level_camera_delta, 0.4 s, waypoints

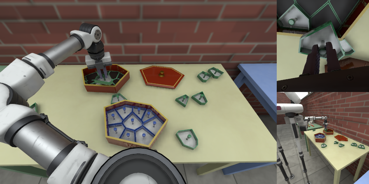R -183 446 489, 1 100 0, 96 -1 27, 14. Base. Head 0 50. Camera 583, 0 76 65, 100 0 0

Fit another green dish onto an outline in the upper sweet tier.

R507515533500481501486 B500500500
